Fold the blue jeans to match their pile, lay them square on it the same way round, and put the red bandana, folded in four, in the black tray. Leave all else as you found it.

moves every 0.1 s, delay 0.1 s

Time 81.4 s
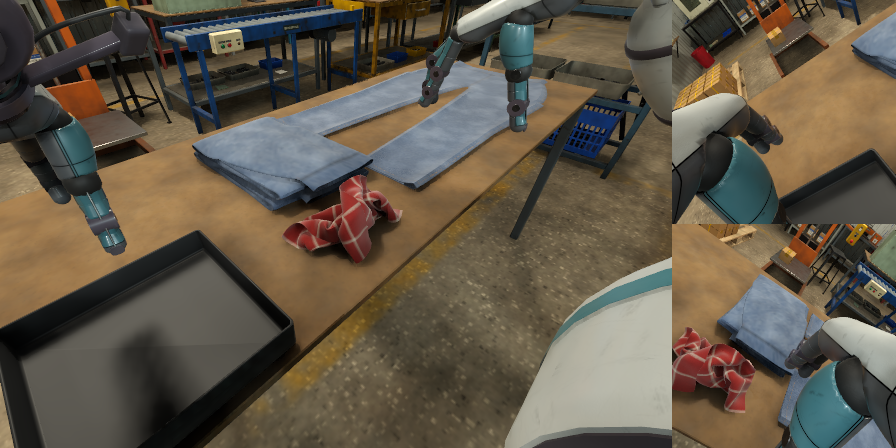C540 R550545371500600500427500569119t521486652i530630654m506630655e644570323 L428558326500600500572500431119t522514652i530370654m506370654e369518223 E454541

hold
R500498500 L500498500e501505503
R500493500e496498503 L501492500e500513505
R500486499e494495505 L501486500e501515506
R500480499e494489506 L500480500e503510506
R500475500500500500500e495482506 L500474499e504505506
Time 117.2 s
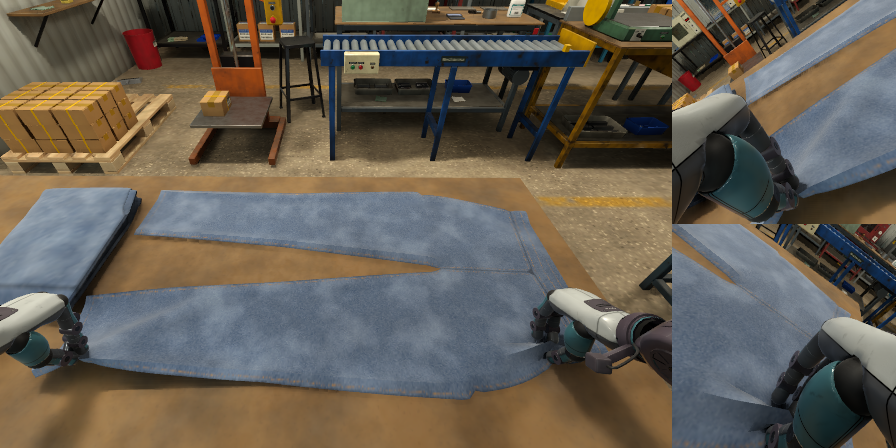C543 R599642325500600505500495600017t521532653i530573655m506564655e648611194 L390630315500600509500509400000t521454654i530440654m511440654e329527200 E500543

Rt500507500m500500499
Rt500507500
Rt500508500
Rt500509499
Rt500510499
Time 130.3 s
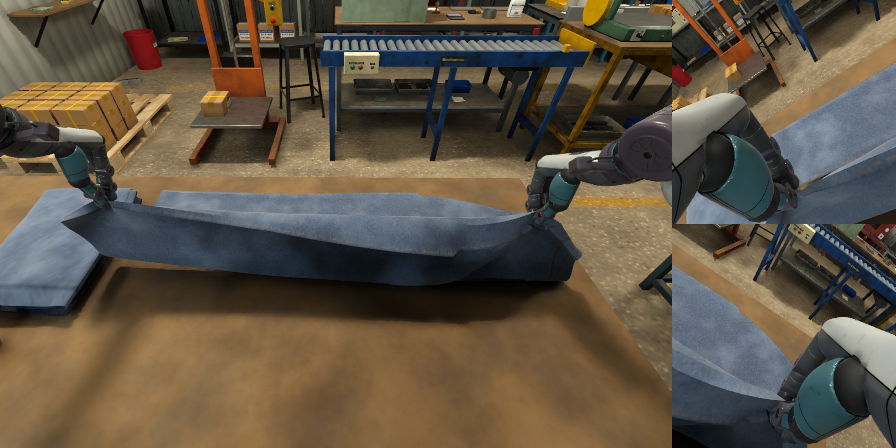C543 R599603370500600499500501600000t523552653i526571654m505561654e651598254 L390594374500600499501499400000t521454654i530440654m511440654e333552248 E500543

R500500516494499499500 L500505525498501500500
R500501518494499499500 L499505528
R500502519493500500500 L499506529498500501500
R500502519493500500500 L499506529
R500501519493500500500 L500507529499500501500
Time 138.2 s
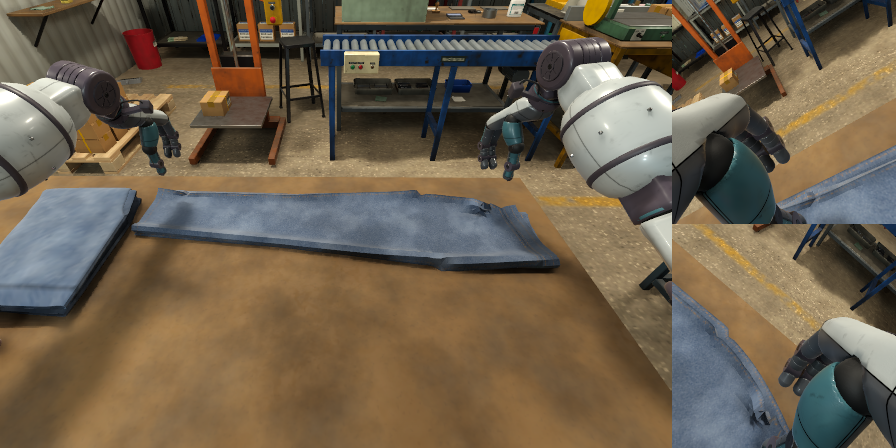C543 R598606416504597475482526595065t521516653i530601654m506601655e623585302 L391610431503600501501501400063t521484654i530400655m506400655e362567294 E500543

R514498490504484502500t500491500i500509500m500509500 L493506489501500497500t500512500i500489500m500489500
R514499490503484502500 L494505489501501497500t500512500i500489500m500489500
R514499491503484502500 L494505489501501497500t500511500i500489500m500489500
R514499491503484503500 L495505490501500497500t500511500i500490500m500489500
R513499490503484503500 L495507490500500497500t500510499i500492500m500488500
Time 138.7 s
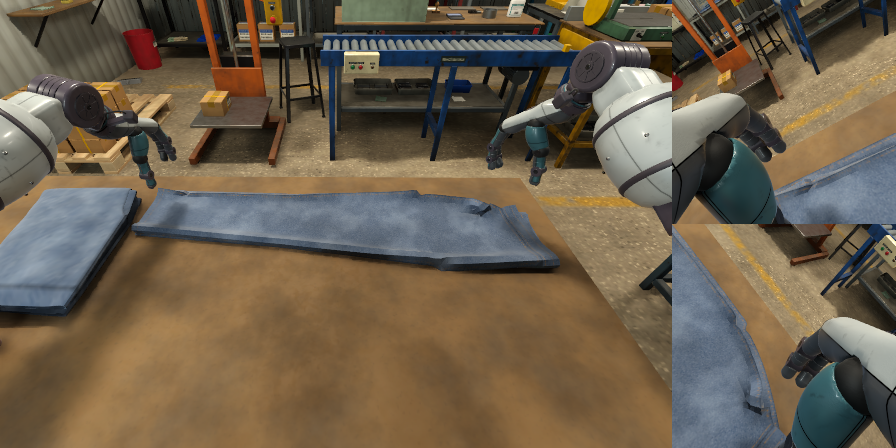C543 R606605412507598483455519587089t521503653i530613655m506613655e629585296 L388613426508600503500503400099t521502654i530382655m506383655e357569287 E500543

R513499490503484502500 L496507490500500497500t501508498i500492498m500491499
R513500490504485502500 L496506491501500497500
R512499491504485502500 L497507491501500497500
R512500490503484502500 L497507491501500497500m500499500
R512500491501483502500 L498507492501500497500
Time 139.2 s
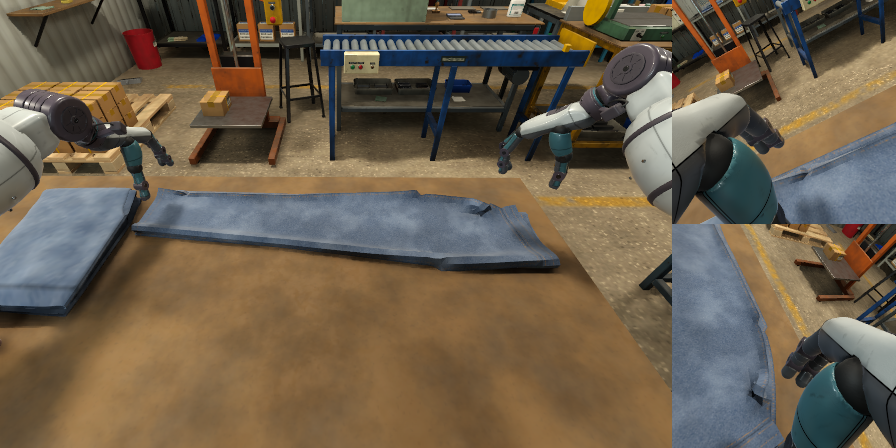C543 R612604407507599492432511573090t521503653i530613655m506613655e634586291 L386616421513599504500504400119t522513652i530375655m506370654e353571281 E500543

R512502490500484502500 L498509492500500497500
R511502491500484502500 L498509493500500498500
R511503491500484502500 L498509493501500498500
R510502491500483503500 L498510492501501498500e494500491
R509503491500484503500 L498510493501501497500
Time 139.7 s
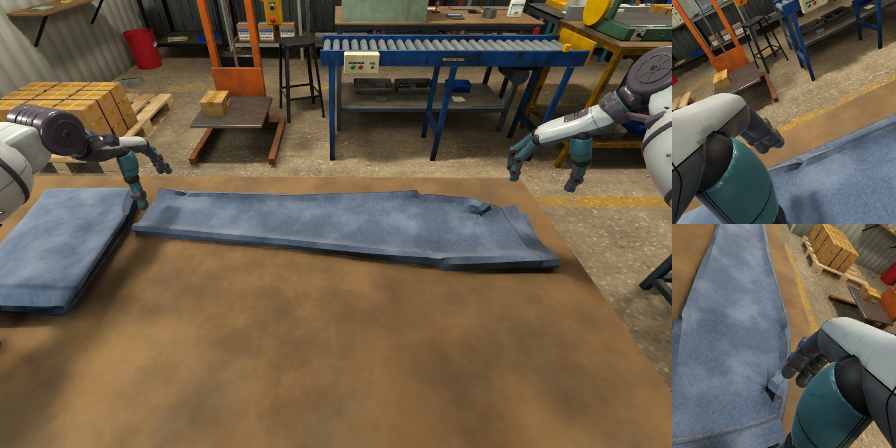C543 R618605403506600496414507550090t521503653i530613655m506613655e635584290 L385620417517598506501506400119t522514652i530375655m506370654e350572276 E500543

R509503491500484502500 L498510493500500497500
R509505490500484502500 L499511493
R509505490500483502500 L499512494500500498500
R509506490500484502500 L499512494501500498500
R508505492500485501500 L499511495501500498500
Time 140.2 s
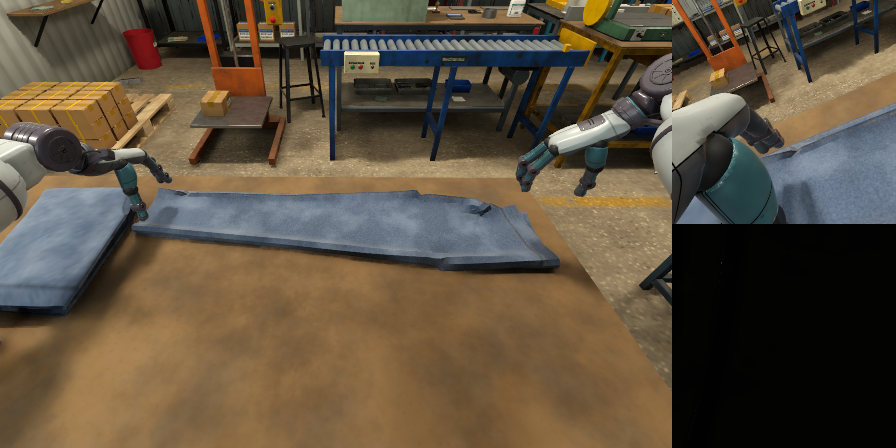C543 R623607398502600499403502523090t521503653i530613655m506613655e635582292 L385626414521598506500506400119t522514652i530375655m506370654e348573272 E500543

R507504492500486501500 L499511495501500498500
R505503494500488501500 L500508497
R504503495500491501500 L500507497500500498500
R503502497
hold
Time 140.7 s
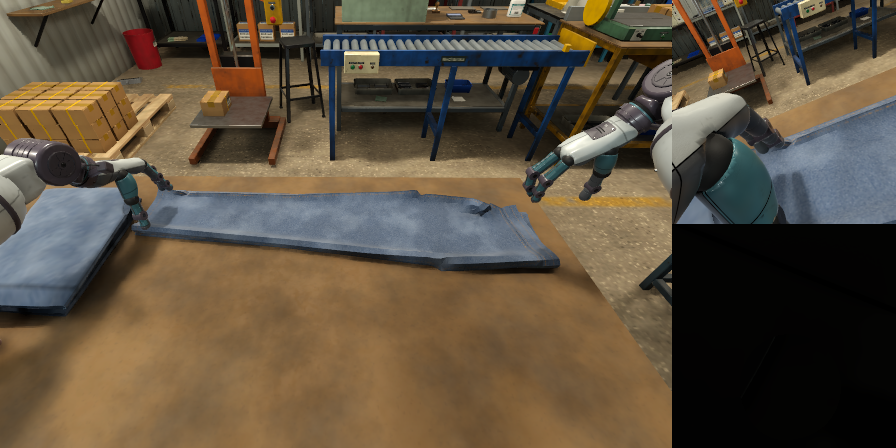C543 R626609394500600500400500500090t521503653i530613655m506613655e634581294 L385630412524597508500508400119t522514652i530375655m506370654e347575270 E500543

R500500500
hold
hold
hold
L500500500
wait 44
L500502500
L499504499
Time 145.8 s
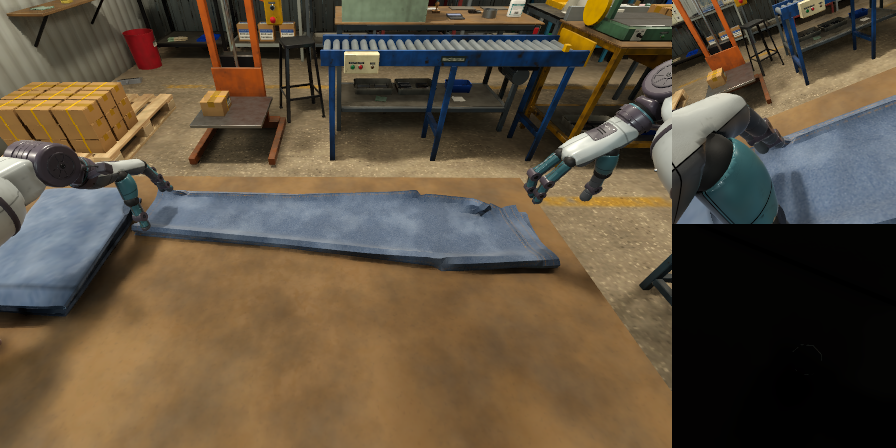C543 R626609394500600500400500499090t521503653i530613655m506613655e634580294 L385631412525597507501508400119t522514652i530375655m506370654e347575270 E500543

L499506499
L499506499
L500506499
L500506499
L500506499
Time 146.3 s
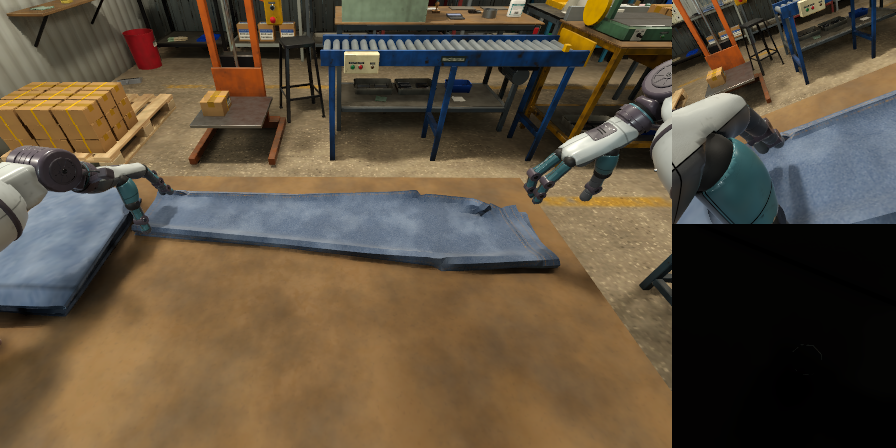C543 R626609394500600500400500499090t521503653i530613655m506613655e634580294 L384633411525597508501508400119t522514652i530375655m506370654e347576269 E500543

L499506499
L499507499
L499506499
L500506499
L499506499
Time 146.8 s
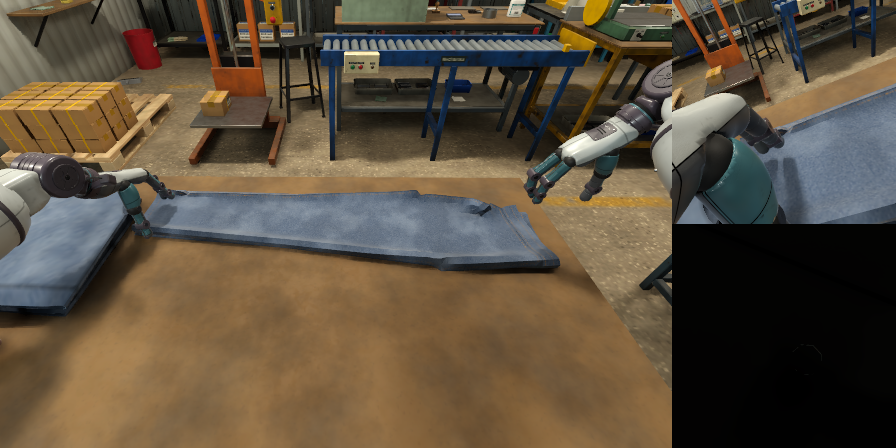C543 R626609394500600500400500499090t521503653i530613655m506613655e634580294 L384637411525597507501507400119t522514652i530375655m506370654e348577269 E500543

L499506499
L500504500
L500502500
hold
hold
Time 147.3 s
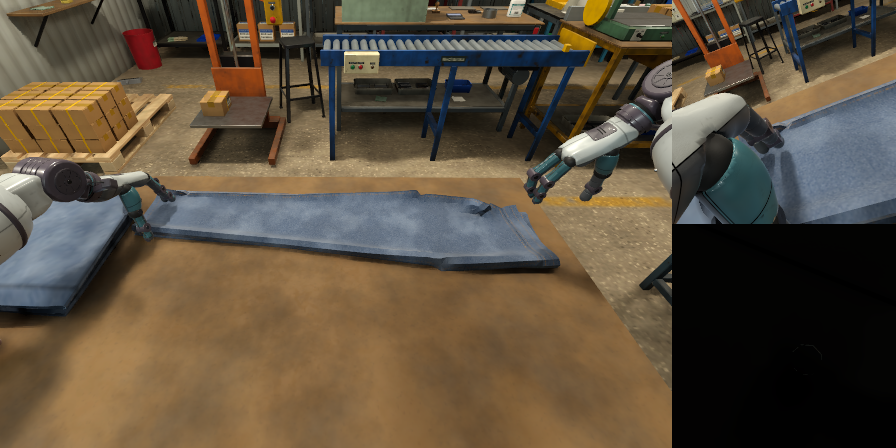C543 R626609394500600500400500499090t521503653i530613655m506613655e634580294 L384639410525597507501508400119t522514652i530375655m506370654e348578269 E500543

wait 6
L500501500
L501503500
L501504500
L501504501
L501504501
L502504500
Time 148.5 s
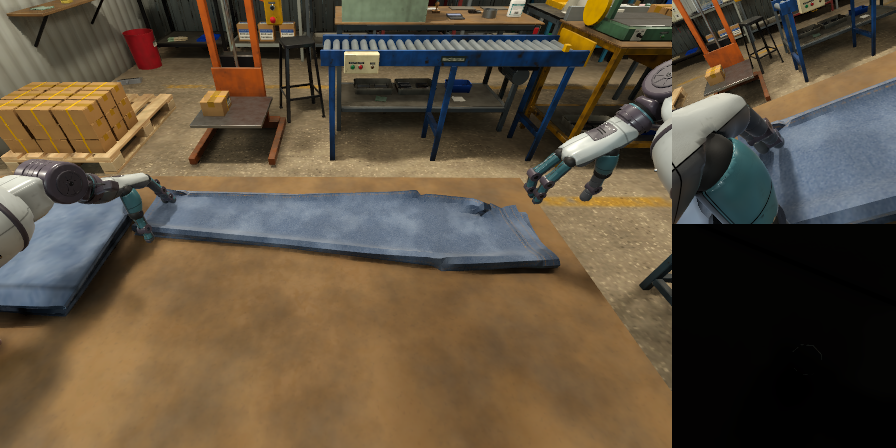C543 R626609394500600500400500499090t521503653i530613655m506613655e634580294 L384640410525597507501508400119t522514652i530375655m506370654e348579269 E500543

L502505500
L501504500
L501504500
L501504500
L501505500
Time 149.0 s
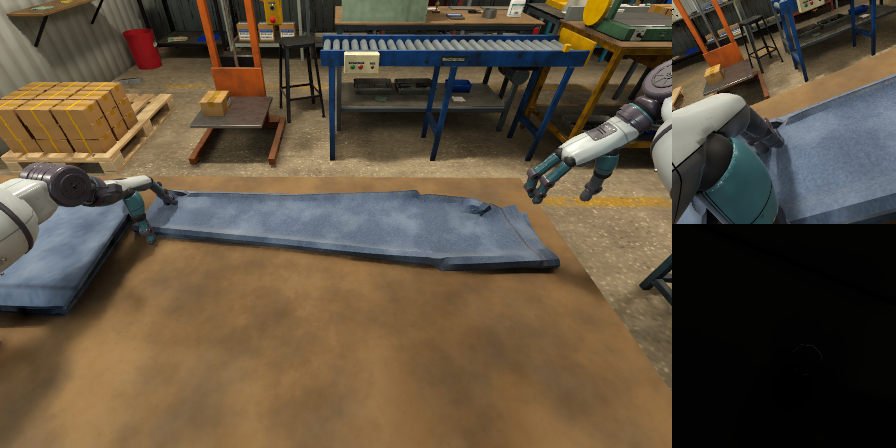C543 R626609394500600500400500499090t521503653i530613655m506613655e634580294 L385642411525597508501508400119t522514652i530375655m506370654e349580269 E500543

hold
L501504501500501500500
Lt499500500
L501505500500500500500
Lm500501501
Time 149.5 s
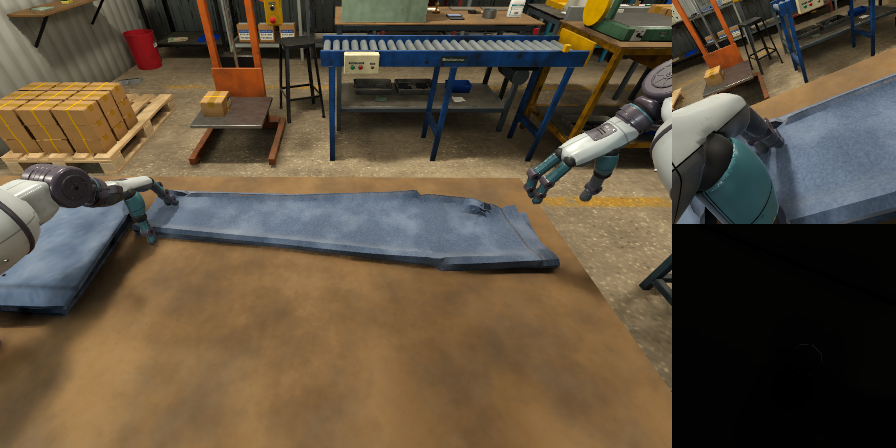C543 R626609394500600500400500499090t521503653i530613655m506613655e633580294 L385642411524597508500508400119t522515651i530375655m506369654e349580269 E500543

hold
hold
Lt500499500
hold
hold
Lt500498500
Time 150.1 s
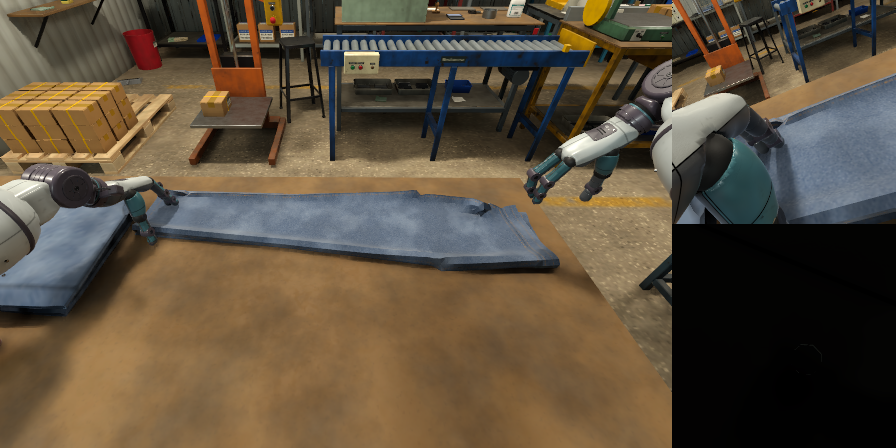C543 R626609394500600500400500499090t521503653i530613655m506613655e633580294 L385642411524597508500508400119t522515651i530375655m506369655e349580269 E500543

hold
hold
Lt500497500
Lt500496500
Lt500494501m501502500
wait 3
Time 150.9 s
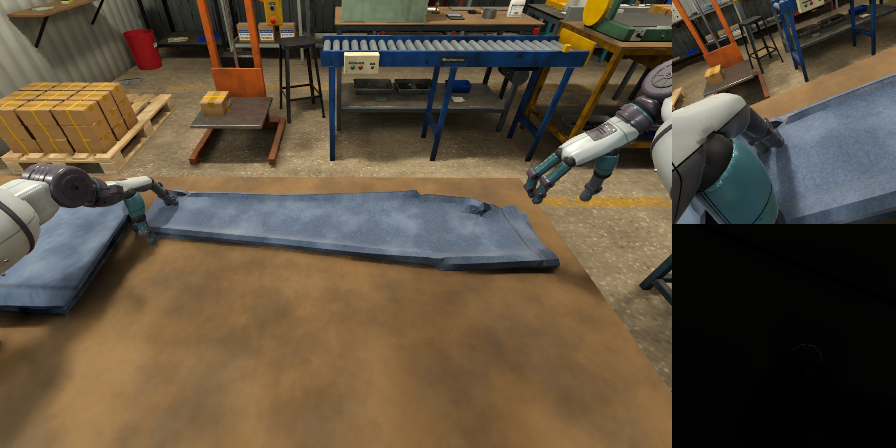C543 R626609394500600500400500499090t521503653i530613655m506613655e633580294 L385642411524597508500508400119t522514650i530375655m506369654e349580269 E500543

Lm500502501
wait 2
Lt499495501m499503500
hold
Lt499487503i500500499m500504500
L500505501t499486503i500502500m500506501
Lt500487502i500501499m500506500
L500505501m500506500
Li500495498m500505500
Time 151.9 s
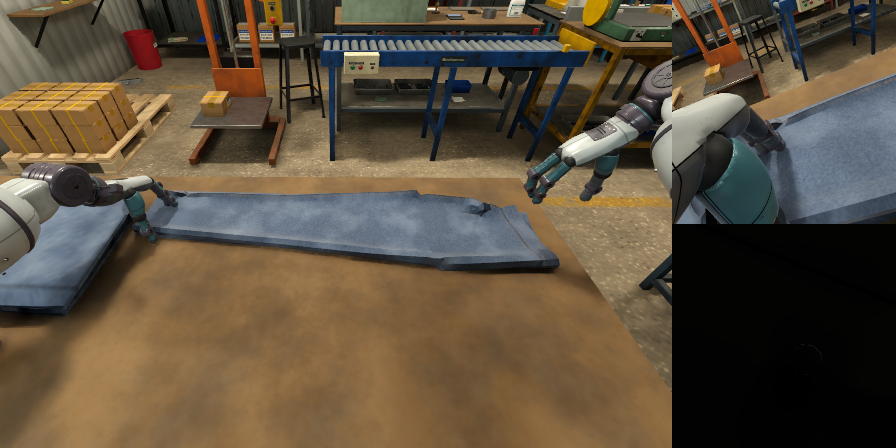C543 R626609394500600500400500499090t521503653i530613655m506613655e633580294 L385642411524597507500507400110t522507652i529381657m506372654e349580270 E500543

L500505500t499491501m500506501
Lt499491501i500490497m500506500
Lt499491501m500506500
Lt499491501m500505500
Lm500506501
Lm500506501
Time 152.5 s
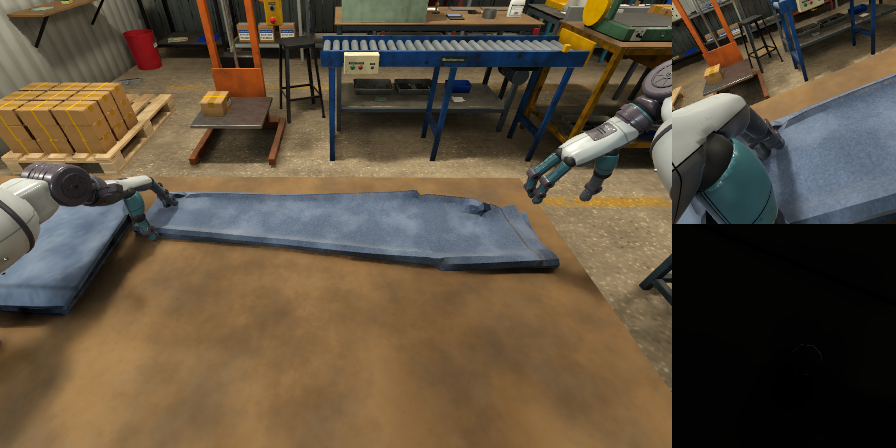C543 R626609394500600500400500499090t521503653i530613655m506613655e633580294 L385642411524597507500507400103t522502653i529377655m506379654e349580270 E500543

L500505500
L500505500t499493500m500505500
hold
Lt499493500m499505500
Lt499493501m499505500
Lt499492501
Lm500505500
Lt499494500m500505500
L500505501m500505500
Lm500505500
